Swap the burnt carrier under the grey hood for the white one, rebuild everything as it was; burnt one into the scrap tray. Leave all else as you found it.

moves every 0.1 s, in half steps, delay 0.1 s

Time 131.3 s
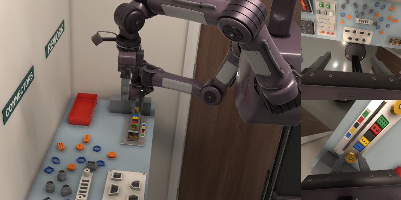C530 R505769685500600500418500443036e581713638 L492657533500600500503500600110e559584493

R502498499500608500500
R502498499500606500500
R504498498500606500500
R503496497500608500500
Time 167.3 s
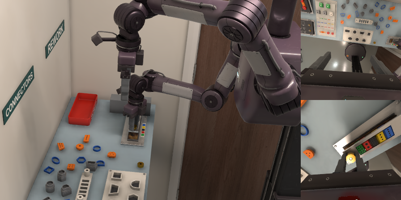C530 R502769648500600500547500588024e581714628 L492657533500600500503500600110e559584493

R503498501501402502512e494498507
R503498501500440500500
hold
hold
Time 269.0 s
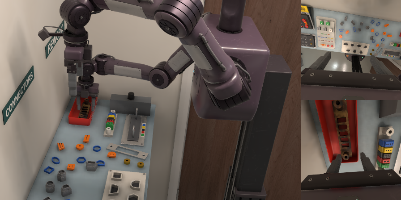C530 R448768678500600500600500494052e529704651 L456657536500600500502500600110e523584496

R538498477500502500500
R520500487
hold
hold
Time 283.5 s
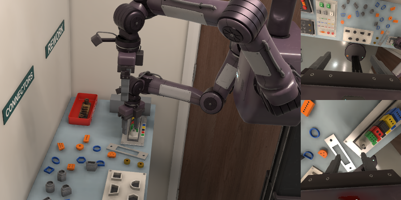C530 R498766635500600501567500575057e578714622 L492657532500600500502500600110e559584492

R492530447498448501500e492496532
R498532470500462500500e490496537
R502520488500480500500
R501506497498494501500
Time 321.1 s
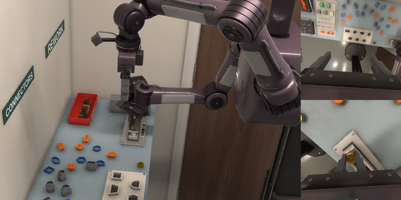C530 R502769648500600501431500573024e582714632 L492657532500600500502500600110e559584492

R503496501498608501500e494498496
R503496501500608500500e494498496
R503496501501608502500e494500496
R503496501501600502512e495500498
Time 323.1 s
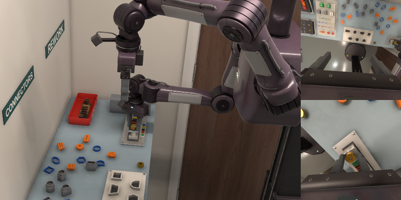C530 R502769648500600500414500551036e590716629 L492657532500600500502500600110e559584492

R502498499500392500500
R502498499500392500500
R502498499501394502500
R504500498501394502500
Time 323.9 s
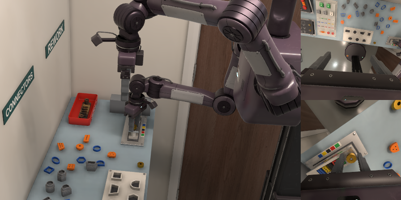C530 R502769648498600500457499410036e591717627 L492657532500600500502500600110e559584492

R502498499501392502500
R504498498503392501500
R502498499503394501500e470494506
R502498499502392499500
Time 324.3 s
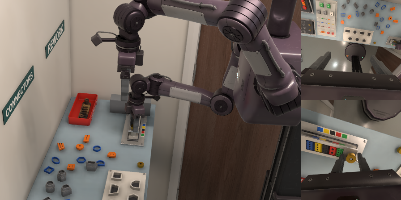C530 R502769648497600499538500408036e589716626 L492657532500600500502500600110e559584492

R502498499502392499500
R502498499501394497500
R504498500503394497500
R502498499502392499500e482494510
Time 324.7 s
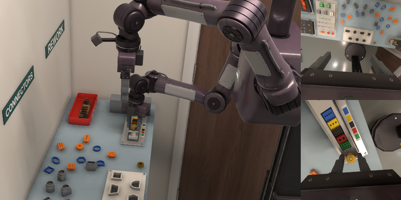C530 R502769648499600499594501466036e583715627 L492657532500600500502500600110e559584492

R502498499502392499500e492496508
R504496498500392500500e495498504
R504496498500392500500e495498504
R502498499500392500500e496500506
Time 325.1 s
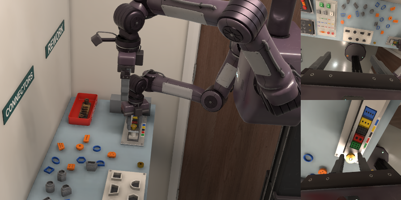C530 R502769648500600500589500546036e581714627 L492657532500600500502500600110e559584492

R502498499500392500500e496500506
R502498499500392500500e496500506
R502498499501392502500e494498507
R502498499501398502464e492498508
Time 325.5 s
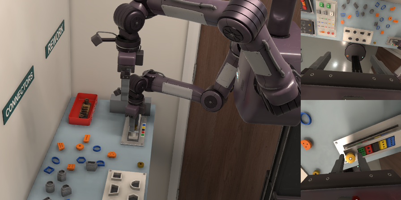C530 R502769648500600500526500597036e580714627 L492657532500600500502500600110e559584492

R502498499500438500500
R504498498500480500500
hold
R503498501500500500500
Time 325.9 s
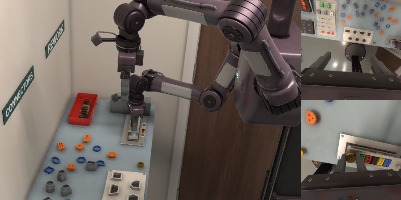C530 R502769648500600500477500597024e580714628 L492657532500600500502500600110e559584492

hold
hold
hold
R503498501500546500500
R503498501500594500500
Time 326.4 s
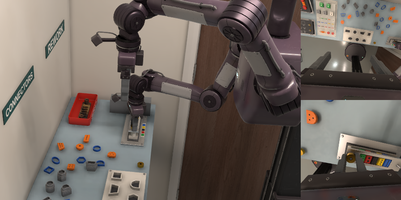C530 R502769648500600500482500598024e580714628 L492657532500600500502500600110e559584492

R503498501500610500500
R503498501500610500500
R503498501500610500500
R503498501500610500500
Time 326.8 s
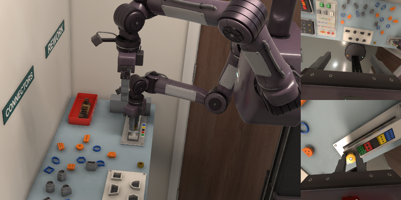C530 R502769648500600500560500580024e584716627 L492657532500600500502500600110e559584492

R503498501498608501500
R503498501500608500500
R503498501500608500500
R503498501500608500500
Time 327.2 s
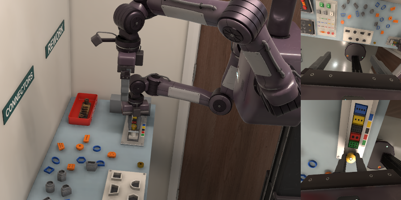C530 R502769648500600500600500508024e588716626 L492657532500600500502500600110e559584493

R503498501500608500500
R503498501500608500500
R503498501501608502500
R503498501501608502500
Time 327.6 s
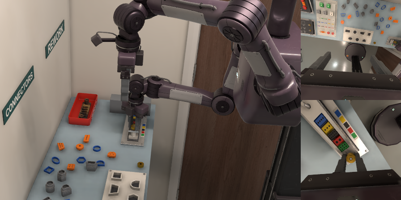C530 R502770648500600500573500432024e590717627 L492657532500600500502500600110e559584493

R503498501500608504500
R503498501502610504500
R503498501502610504500
R503498501502608504500
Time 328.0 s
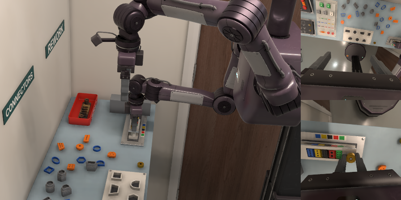C530 R502770648499600500498500400024e591717628 L492657532500600500502500600110e559584492

R503498501501608502500
R503498501499608503500
R503498501499608503500
R503498501499610503500e469492504
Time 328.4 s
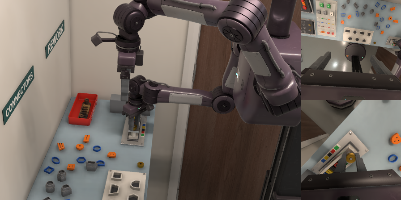C530 R502770648499600502425500434024e590717630 L492657532500600500502500600110e559584492

R503498501498610501500
R503498501496608502500
R503498501496608502500
R503498501496608502500e475494498
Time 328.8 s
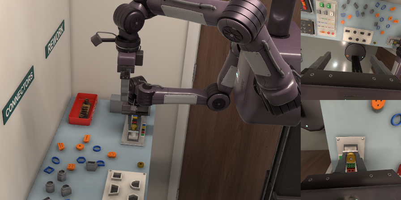C530 R502770648500600502401500512024e584715632 L492657532500600500502500600110e559584492

R503498501496608502500e485496496
R503498501498610501500e491498493
R503498501498610501500e493498494
R503498501498608501500e494498496
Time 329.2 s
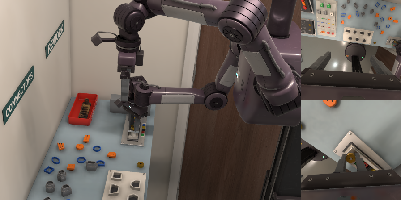C530 R502770648500600500442500582024e582714632 L492657532500600500502500600110e559584492

R503498501500608500500e497498497
R503498501500602500500e498498494
R503498501500564500500
R503498501500524500500
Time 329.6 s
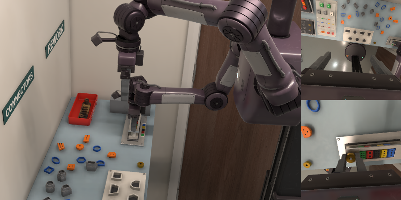C530 R502770648500600500513500599024e582714631 L492657532500600500502500600110e559584492

hold
hold
R503498501501504502512
hold
R503498501500504500500
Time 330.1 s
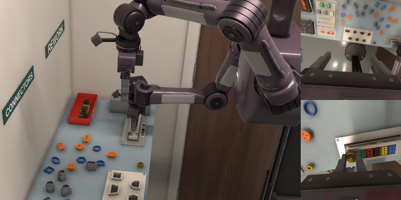C530 R502770648500600500517500599024e582714631 L492657532500600500502500600110e559584492

hold
hold
hold
hold
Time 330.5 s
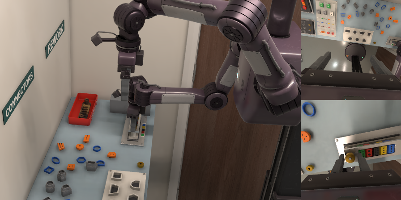C530 R502770648500600500519500598036e582714632 L492657532500600500502500600110e559584492

hold
hold
R502490499500470500500
R502482499500440500500
R504476498500430500500
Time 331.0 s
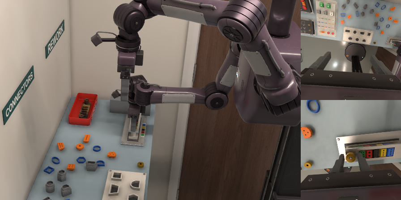C530 R502768648500600500503500600036e582714632 L492657532500600500502500600110e559584492

R503472497500430500500
R507472482500430500500
R509474461498430501500
R513484438498432501500
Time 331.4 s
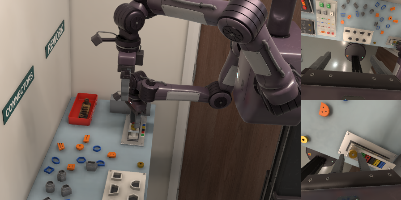C530 R503763645500600500451500587036e586715636 L492657532500600500502500600110e559584492

R517494419500432500500
R519502413500432500500
R519508413500432500500
R519512413500432500500
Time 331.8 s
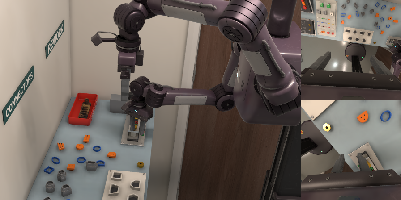C530 R506762628500600500413500550036e591716634 L492657532500600500502500600110e559584492

R518516414498432501500
R517524419498432501500
R517532423500434500500
R512534442500444500500
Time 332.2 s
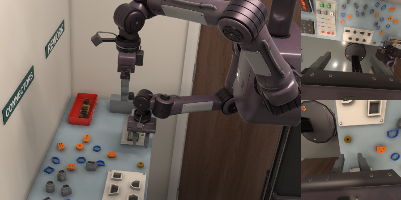C530 R510768607500600501400500493036e596717627 L492657532500600500502500600110e559584492

R508534464498458501500
R506520484498478501500
hold
hold
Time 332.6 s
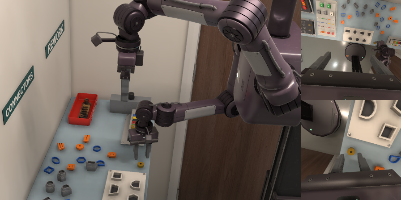C530 R511773602500600500404500473036e597717625 L492657532500600500502500600110e559584492

hold
hold
R502520499500502500500
R502542499
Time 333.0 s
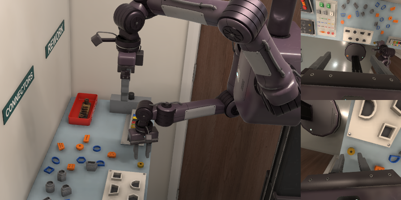C530 R511773602500600500404500473036e597717624 L492657532500600500502500600110e559584492

R500544500
R500534500
R503524501
R503516501
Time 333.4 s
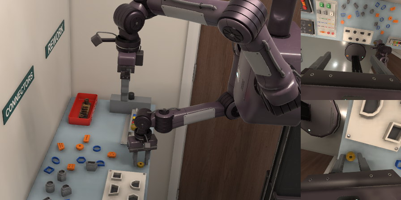C530 R510782602500600500404500474036e597717621 L492657532500600500502500600110e559584492

R503508501
hold
hold
R502498499500500500464
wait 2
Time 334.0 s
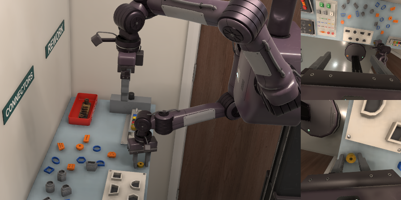C530 R511784602500600500404500474036e597717620 L492657532500600500502500600110e559584492

R501500502
hold
R503498501
hold
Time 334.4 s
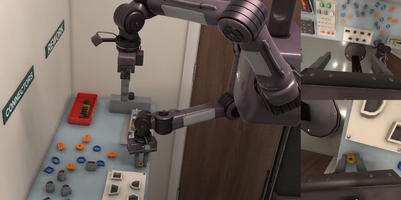C530 R510784602500600500404500474024e597717620 L492657532500600500502500600110e559584492

hold
R503482501
R503462501
R502448499
R502440504500502500500
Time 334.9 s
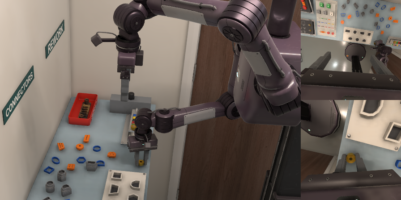C530 R511780602500600500404500474024e598717621 L492657532500600500502500600110e559584492

R500442520500510500500
R498450540500518500500
R497460569500522500500
R495466596500524500500
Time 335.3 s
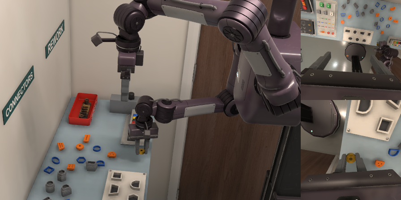C530 R510768606500600500402500481024e597717627 L492657532500600500502500600110e559584492

R496474606500522500500
R495480609500522500500
R495486609502522499500
R494488607502522499500
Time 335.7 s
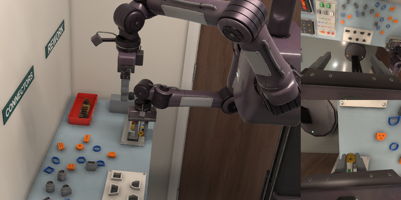C530 R509762629500600499400500498024e597717631 L492657532500600500502500600110e559584492

R492490608500522500500
R494494607500522500500
R494496607503524501500
R495498609503524501500
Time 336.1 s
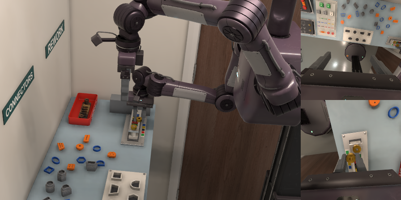C530 R507761653500600499401500515024e593716633 L492657532500600500502500600110e559584492

R495502609500522500500
R494506603500522500500
R497512584503522501500
R498516557503520501500
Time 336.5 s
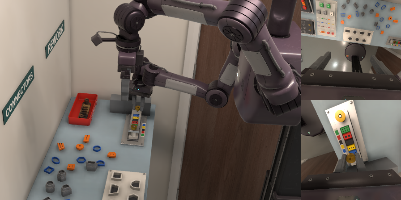C530 R506762677500600499406501533024e585714638 L492657532500600500502500600110e559584492

R499510529502512499500
hold
R503498497501500502500
hold
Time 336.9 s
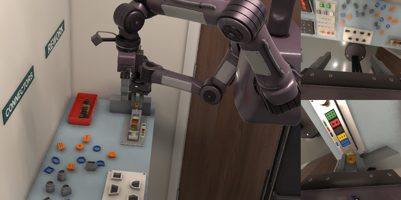C530 R505764685500600500409500542024e581713640 L492657532500600500502500600110e559584492

hold
hold
hold
R501500497
R501502497
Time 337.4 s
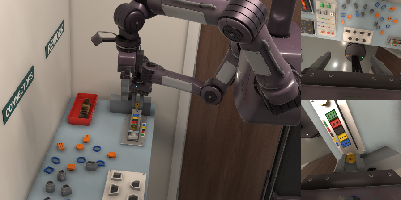C530 R505764685500600500409500542024e581713639 L492657532500600500502500600110e559584492

R501504497
R501506497
R503506497
R504506498
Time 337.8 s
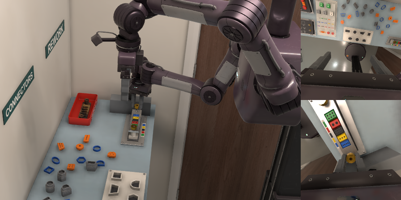C530 R505766685500600500409500542024e581713638 L492657532500600500502500600110e559584492

hold
hold
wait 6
R504500498
R504504498500494500500
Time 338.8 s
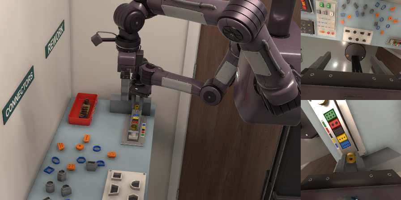C530 R505767685500600500409500542024e581713638 L492657532500600500502500600110e559584492

R504504498500458500500
R502500499502418499500
R502498499502400499500
R504498498500398500500
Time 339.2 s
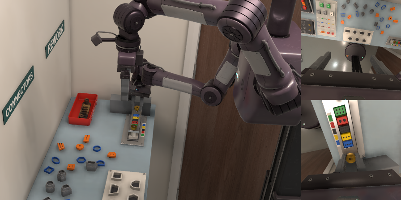C530 R505768685500600500401500511024e582713638 L492657532500600500502500600110e559584492

R504498498500398500500
R502498499500398500500
R502498499500400500500
R502498499500398500500
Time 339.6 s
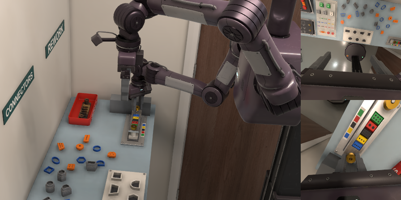C530 R505768685500600500422500437024e583714637 L492657532500600500502500600110e559584492

R504498498500398500500
R504496498500400500500
R502496499500400500500
R502498499500398500500
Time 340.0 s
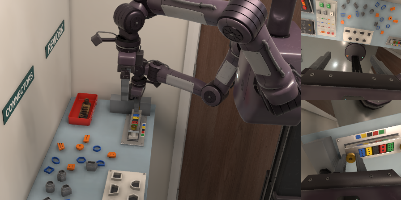C530 R505768685500600500490500401024e582714638 L492657532500600500502500600110e559584492

R502498499500398500500
R502496499500400500500
R501496497500400500500
R503498497500398500500
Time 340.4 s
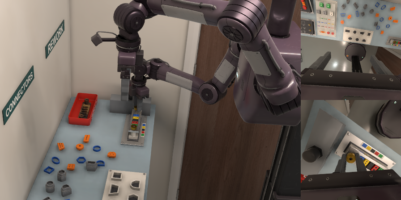C530 R505768685500600500563500422024e580713640 L492657532500600500502500600110e559584492

R503498497500398500500e479486527
R502496499500400500500
R502496499498398501500
R504498498498398501500e489490515
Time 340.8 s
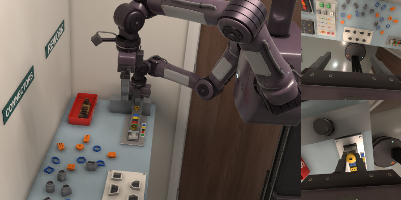C530 R505768685500600501599500490024e577710644 L492657532500600500502500600110e559584492

R503498497500400500500e497498503
R503496497502400499500e500498504
R504496498502398499500e498498505
R504498498500404500500e499500503
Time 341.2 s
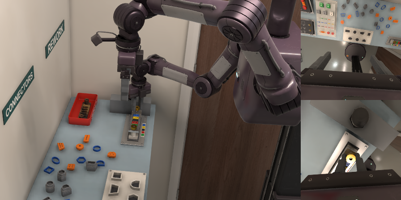C530 R505768685500600500578500563024e576709646 L492657532500600500502500600110e559584492

R504500498500442500500
R504502498500488500500
R504500498500540500500
R504500498500584500500
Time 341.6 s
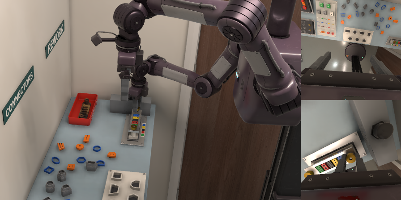C530 R505768685500600500544500590024e576709646 L492657532500600500502500600110e559584492

R504500498500602500500
R504500498500606500500
R504500498500606500500
R504500498500606500500
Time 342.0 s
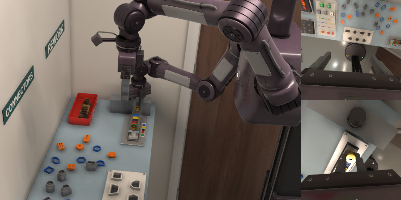C530 R505768685500600500591500541024e578712642 L492657532500600500502500600110e559584492

R504500498500604500500
R504500498500604500500
R504500498500604500500
R504500498500602500500
